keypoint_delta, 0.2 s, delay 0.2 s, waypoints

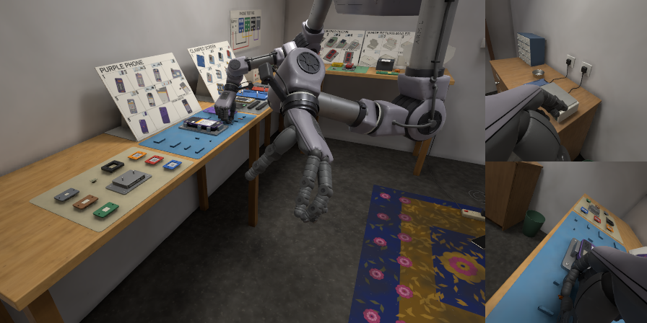R -62 458 1201, 5 100 -3, -49 0 -87, 0, tips 15 39 108, 21 53 110, 5 43 70, -11 40 62, -27 38 57. L 50 252 369, -55 75 -37, -61 -5 79, 96, tips 15 12 123, 26 -105 124, 5 -106 125, -16 -106 122, -40 -102 103. Base. Camera 457, 0 48 88, 100 1 0

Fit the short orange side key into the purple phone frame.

R501496500501501504497501497t501503498i500496498m500500497r500501498l500500498 Lt500500500 B500500500
